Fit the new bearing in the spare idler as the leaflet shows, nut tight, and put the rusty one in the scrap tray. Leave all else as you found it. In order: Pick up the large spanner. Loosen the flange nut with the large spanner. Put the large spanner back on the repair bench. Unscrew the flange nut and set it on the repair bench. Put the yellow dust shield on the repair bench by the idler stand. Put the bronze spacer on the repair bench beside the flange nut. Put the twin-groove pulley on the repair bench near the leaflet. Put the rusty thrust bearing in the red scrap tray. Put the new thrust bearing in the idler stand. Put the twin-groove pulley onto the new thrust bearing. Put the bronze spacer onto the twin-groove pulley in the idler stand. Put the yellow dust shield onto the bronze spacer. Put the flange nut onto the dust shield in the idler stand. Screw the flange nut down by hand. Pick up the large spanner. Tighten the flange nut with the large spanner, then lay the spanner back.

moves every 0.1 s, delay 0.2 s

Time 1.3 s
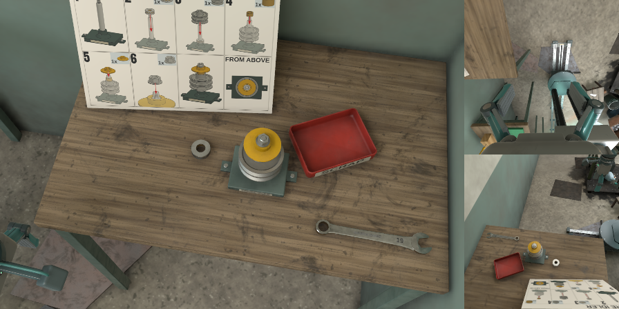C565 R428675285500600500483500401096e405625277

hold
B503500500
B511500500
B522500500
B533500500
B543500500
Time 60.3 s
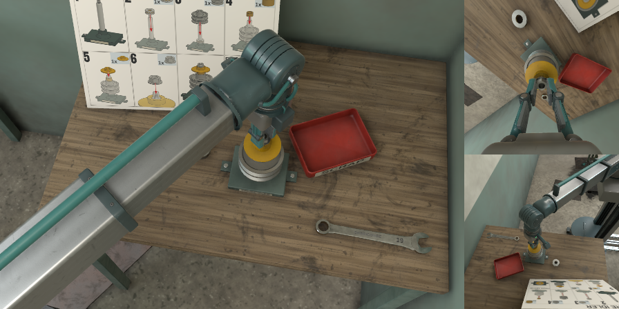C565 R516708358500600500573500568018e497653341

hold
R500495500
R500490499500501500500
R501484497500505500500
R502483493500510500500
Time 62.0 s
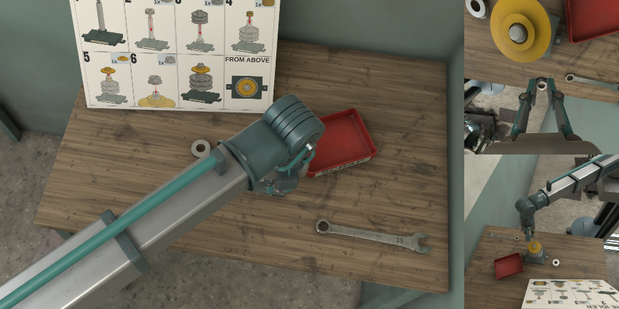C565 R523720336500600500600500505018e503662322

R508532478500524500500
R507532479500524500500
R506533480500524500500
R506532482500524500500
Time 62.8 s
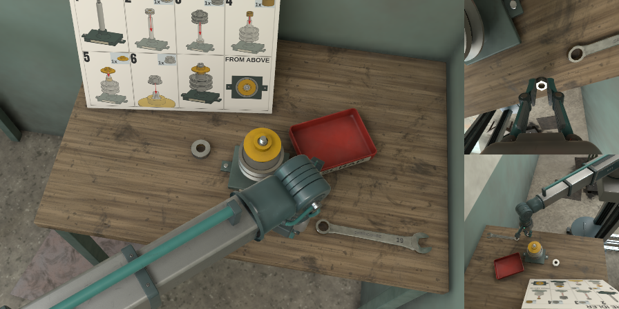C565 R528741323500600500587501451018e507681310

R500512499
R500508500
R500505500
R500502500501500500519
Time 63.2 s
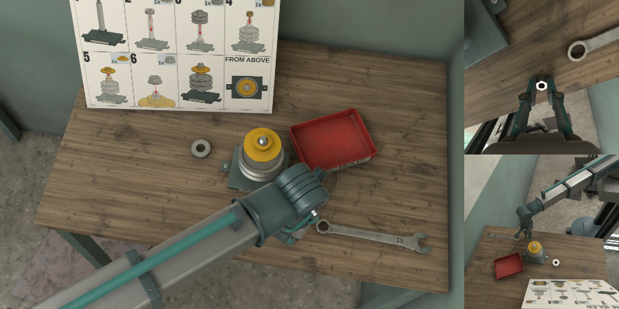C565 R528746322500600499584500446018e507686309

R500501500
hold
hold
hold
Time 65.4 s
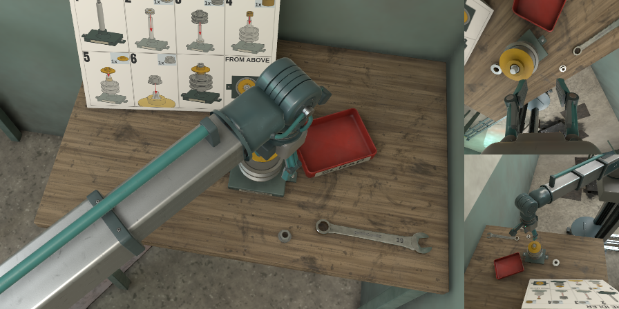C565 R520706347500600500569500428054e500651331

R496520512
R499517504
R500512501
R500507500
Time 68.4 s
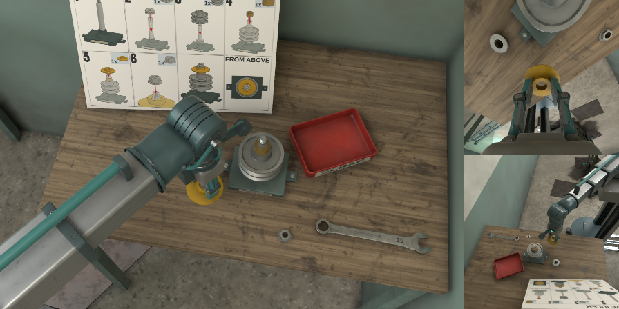C565 R487728340500600500565499424033e470668323

R497534498
R499523499
R500514500
R500508500
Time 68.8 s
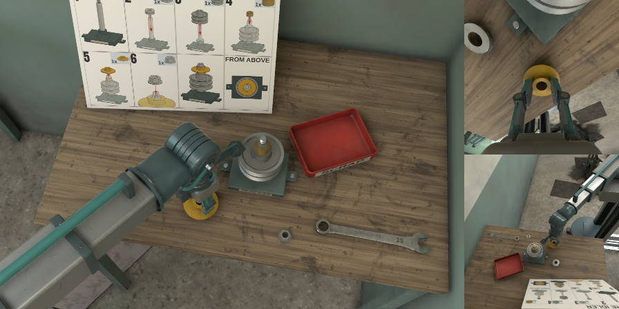C565 R485743339500600499564500424033e468682321

R500504500
R500502500500500500521
hold
R500500500
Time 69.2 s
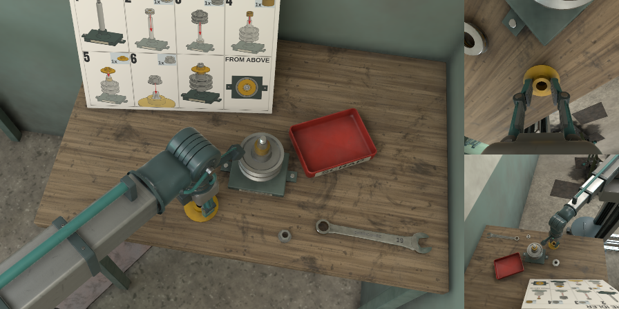C565 R485746339500600500564500424033e468686321

hold
hold
hold
hold
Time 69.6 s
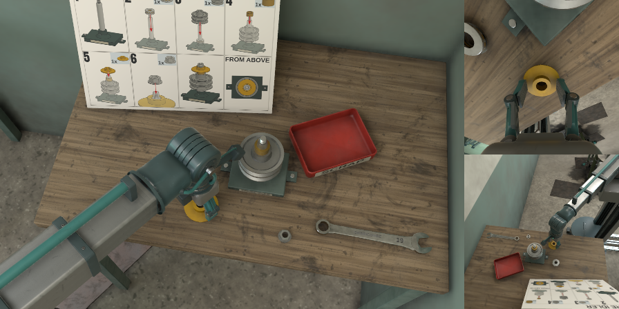C565 R485746339500600500564500424054e468686321

hold
R500493500
R501485501
R507473504
R514464509
R523457514
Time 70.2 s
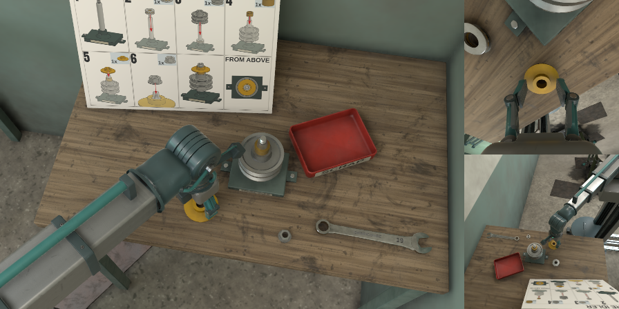C565 R486743339500600500564500424054e468684321

R529454518
R533454521
R536456523500500500496
R537457524
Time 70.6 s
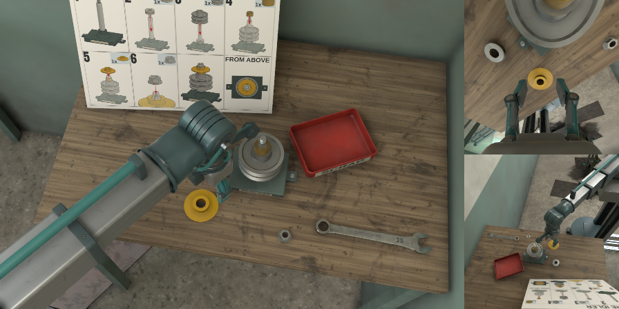C565 R493729343500600500564500424054e474673325

R538459525
R537463524
R534470522
R528481518
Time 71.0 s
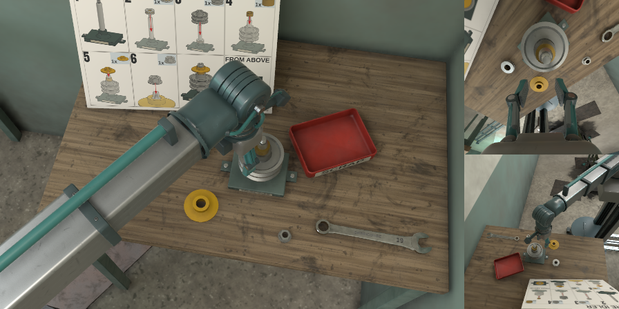C565 R506715351500600500564500424050e486660333

R522493513
R513509508
R506521504
R502525501
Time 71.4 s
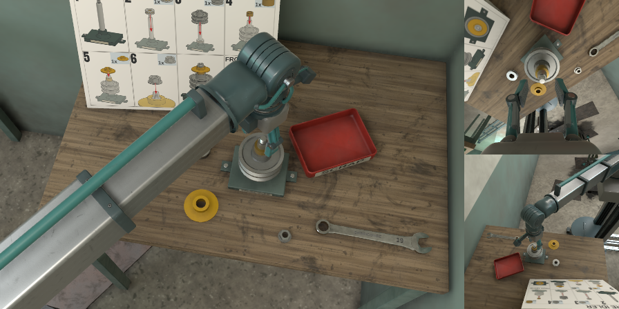C565 R515709357500600500564500424050e496653340

R500522500
R500515500
R500510500
R500506500
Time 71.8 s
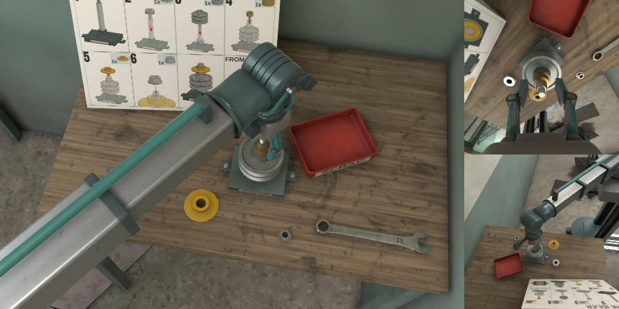C565 R516716358500600500564500424050e498659341

hold
hold
R500500500500500500474
hold
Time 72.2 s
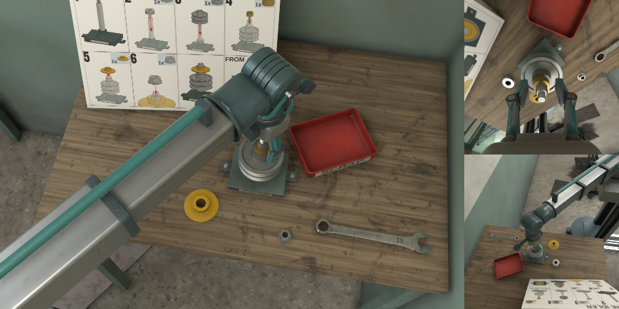C565 R516718358500600500564500424050e497662341

hold
hold
hold
hold
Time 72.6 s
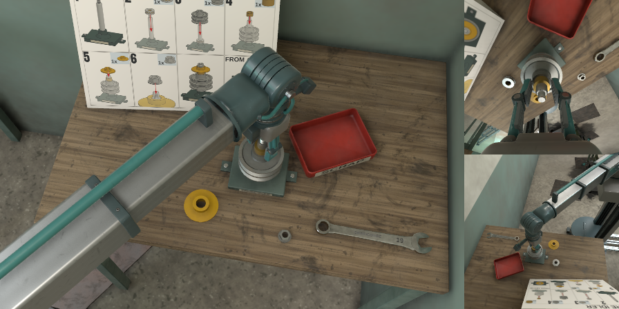C565 R516718358500600500564500424030e497662341

hold
R500500500500500500495
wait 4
R500491500
R500481500
R500468500
R500462498
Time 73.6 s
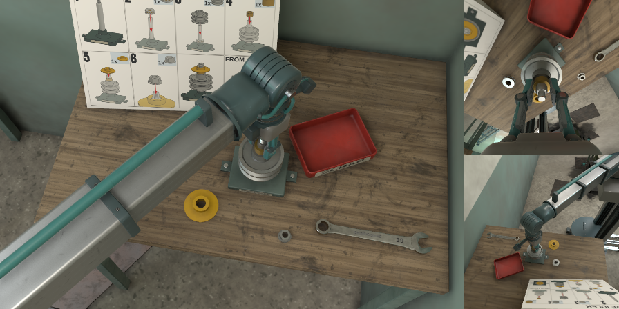C565 R516717358500600500564500424029e497661341

R498467489
R496480476
R493500460
R492517449
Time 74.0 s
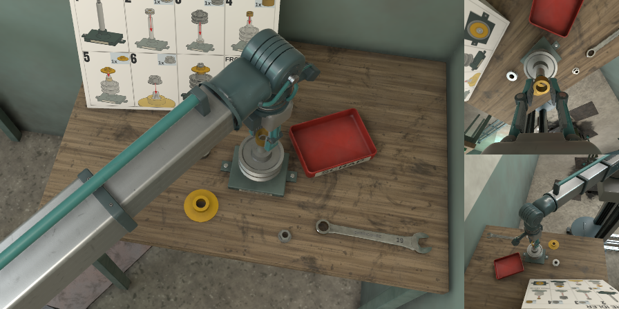C565 R516706356500600500564500424029e497652340

R491532445
R491540446
R492548452
R493553457
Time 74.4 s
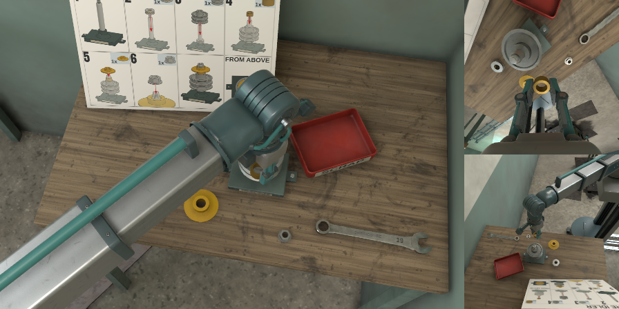C565 R513712340500600500565500424029e494655326

R495557466
R496558474
R497553483
R498545490
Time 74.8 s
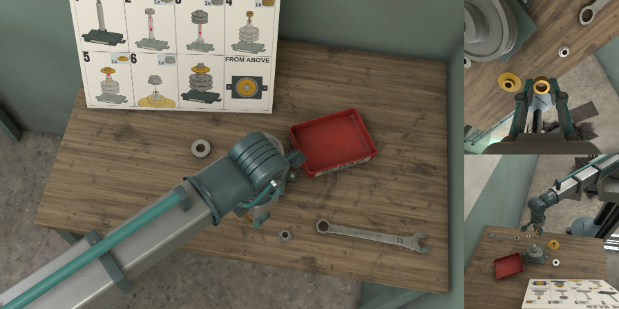C565 R511730326500600500564500424029e491670312

R499532495
R500522498
R500513500
R500509500
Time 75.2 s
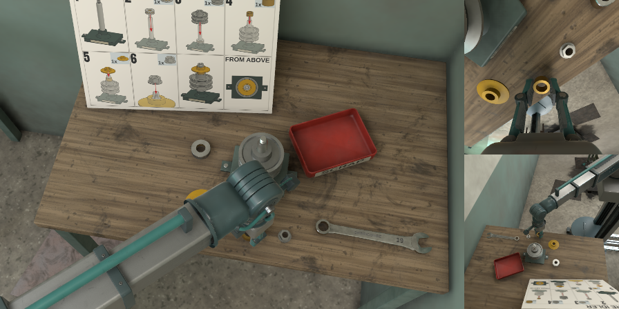C565 R510744322500600500564500424029e490683308

hold
R500502500500500500521
hold
hold
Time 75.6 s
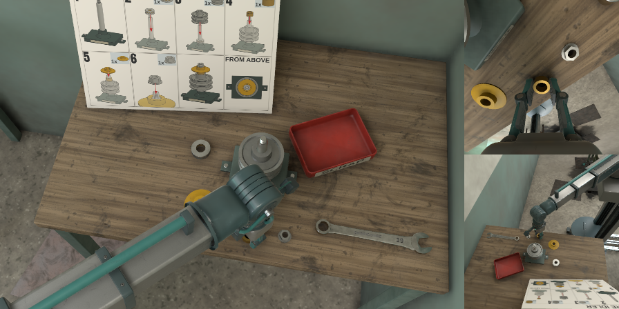C565 R510747322500600500564500424029e490687308

hold
hold
hold
hold
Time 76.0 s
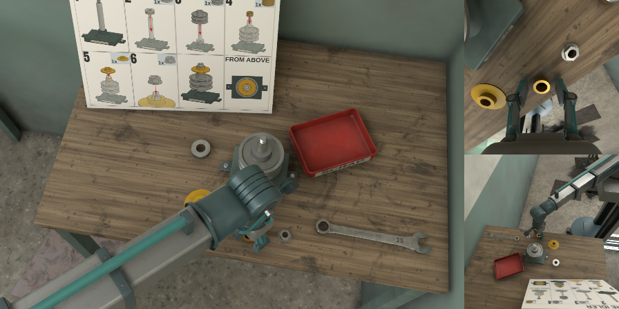C565 R510747322500600500564500424050e490687308

hold
R500493500500500500508
R500485501
R500469503
R500456506
R502447513
R503444520
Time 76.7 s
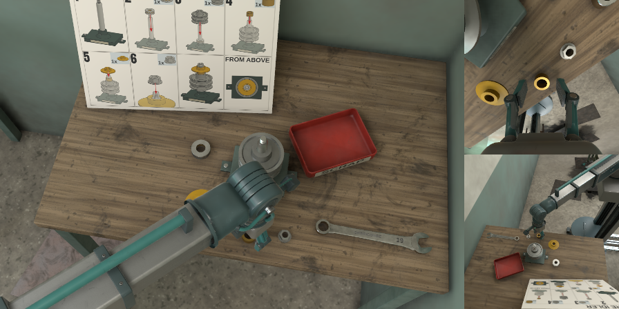C565 R510743322500600500564500424058e490683308

R505445529
R506449537
R507454544
R508460549
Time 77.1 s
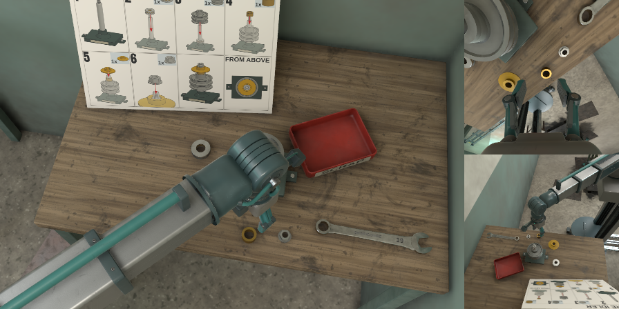C565 R511725328500600500564499424058e491667313

R509468552
R508476552
R507489546
R506502536
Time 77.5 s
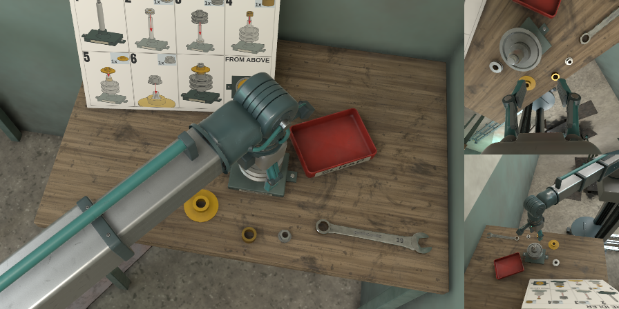C565 R514710344500600499564499424058e494655328

R504516522
R502526510
R500531503
R500530500
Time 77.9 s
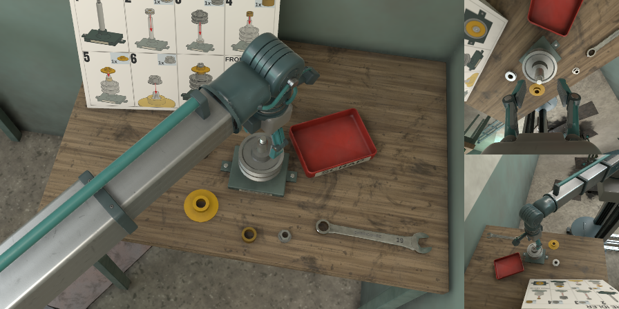C565 R516709357500600499564499424058e497654340

R500525500
R500520500
R500513500
R500508500
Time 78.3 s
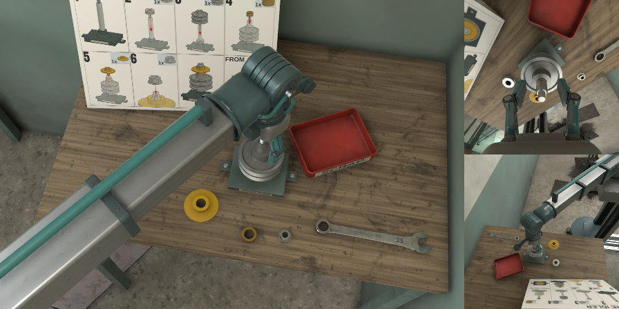C565 R516719358500600499564499424058e498662341

R500504500
hold
R500501500
R500501500500500500470
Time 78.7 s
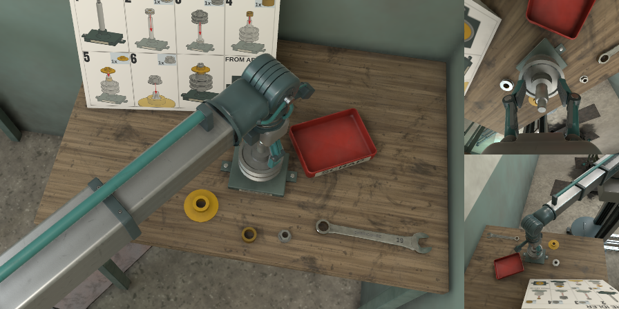C565 R516723358500600500564500424058e497666341

hold
hold
hold
hold
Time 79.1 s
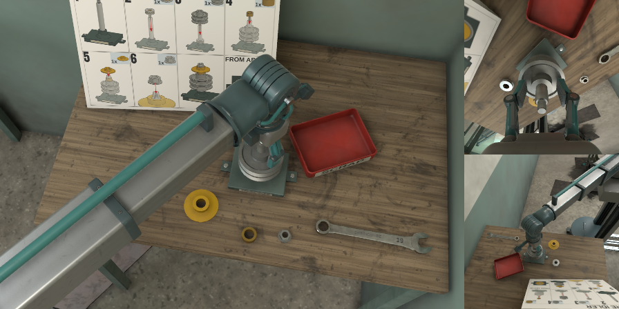C565 R516723358500600500564500424051e497666341

hold
hold
hold
hold
